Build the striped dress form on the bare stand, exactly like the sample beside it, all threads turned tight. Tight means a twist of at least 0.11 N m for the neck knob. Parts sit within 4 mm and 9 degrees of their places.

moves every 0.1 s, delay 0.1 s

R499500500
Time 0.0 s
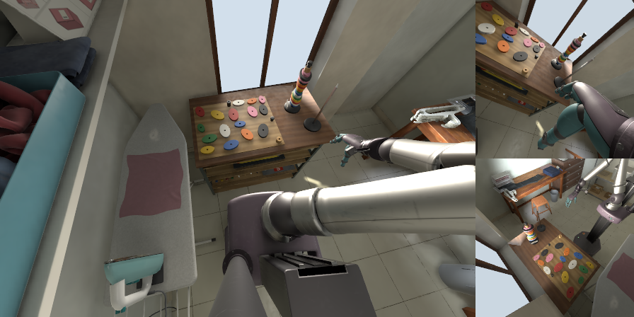C562 R609653338500600500493500600096t515488623i521606624m504606625r487607622l472604602e579538261

B502498501
B508491503
R500500500 B515482506
B523473509
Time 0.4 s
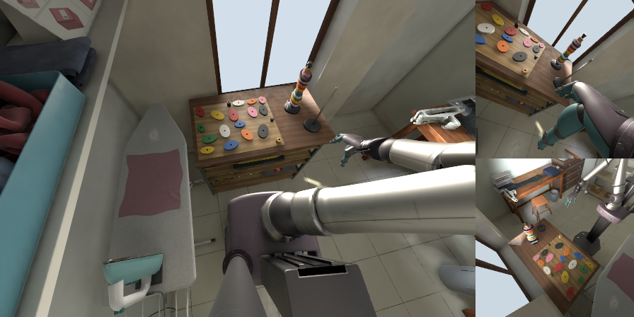C562 R610653338500600500493500600096t515488623i521606624m504606625r487607622l472604602e579538261

B530466512
B536459514
B540454516
B543451517
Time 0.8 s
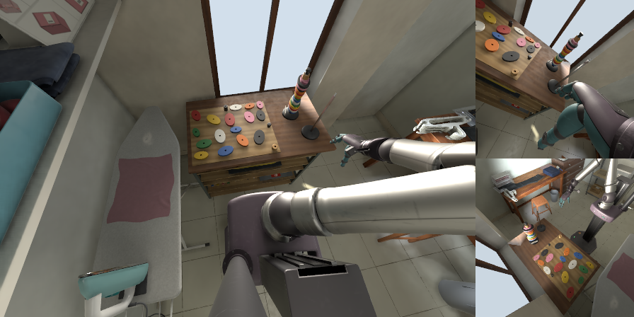C562 R610653338500600500493500600096t515488623i521606624m504606625r487607622l472604602e579538261

B545450518
B545450517
B543451517
B540454516
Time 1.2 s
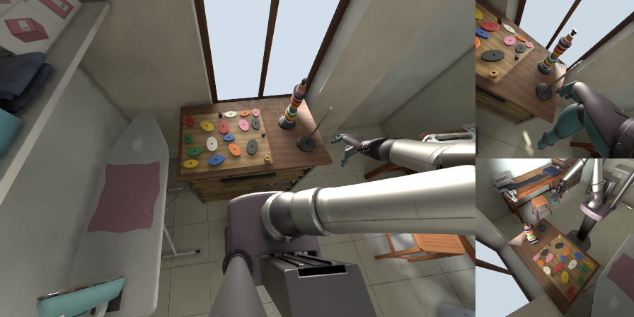C562 R609653337500600500493500600096t515488623i521606624m504606625r487607622l472604602e579538261

B536458515
B531465512
B525472510
B517480507
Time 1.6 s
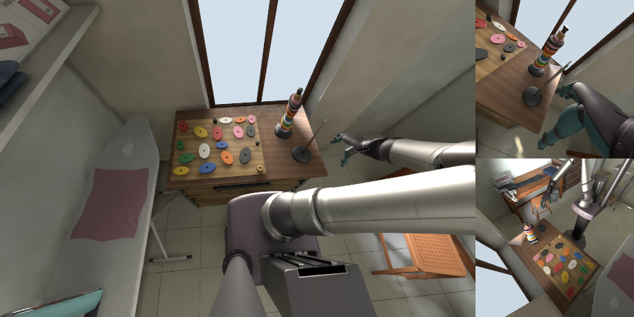C562 R609654337500600500493500600096t515488623i521606624m504606625r487607622l472604602e577538259

B509489504
hold
hold
hold
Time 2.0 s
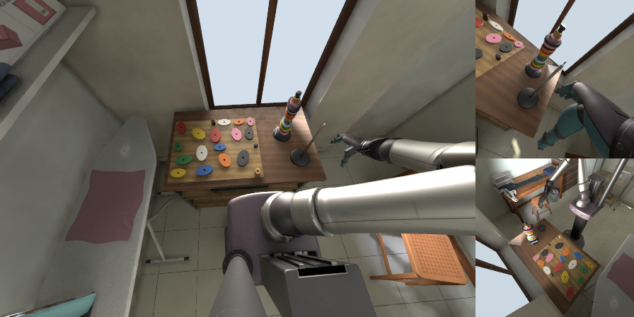C562 R609653337500600500493500600096t515488623i521606624m504606625r487607622l472604602e578538261

hold
hold
hold
hold
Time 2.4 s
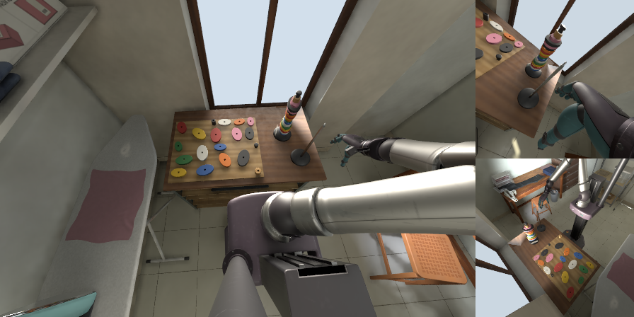C562 R609653338500600500493500600096t515488623i521606624m504606625r487607622l472604602e579538261

hold
Rm500499500
Ri498500500m500488501r500494501l500499500
Ri496500500m500457488r500467498l502482507
Ri495500500m502442464r502438474l505451500
Rm502456455r502445453l507438474
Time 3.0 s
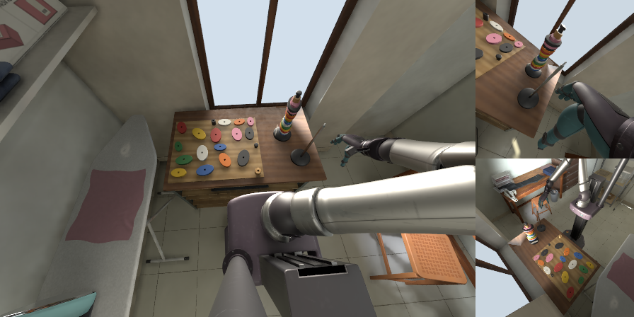C562 R609653337500600500493500600088t515488623i518605624m504576620r487585622l473594607e579538261

Ri498500500m502480465r503469452l505456455
Rl503484459
Rm500498493r500499491
Rm500500496r500500498
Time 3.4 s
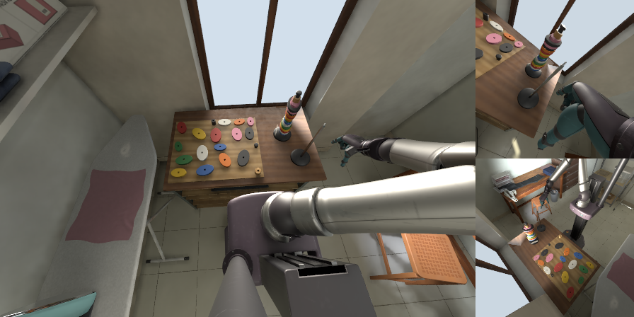C562 R609653337500600500493500600072t515488623i516605624m506544578r490539571l478538564e579538261

R494501503t500510501i500490501m500500497r500501496l500500497
R483503511t500512501i500489501
R468507520500501500500t500514501i500486501
R454511529500502500500t500512500i500487500
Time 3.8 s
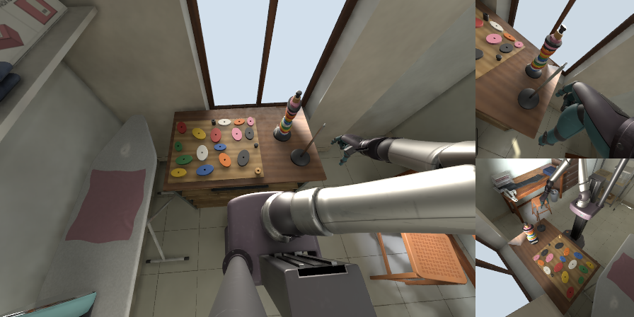C562 R608654339500600500493500600059t515496624i516596625m506543575r490540567l478539560e579538262

R445514535500503501500t500513500i500487500
R441516537500505501500t500513500i500488500
R441517538500506502500t500511500i500495500
R441519537500508502500t500503500i500495500
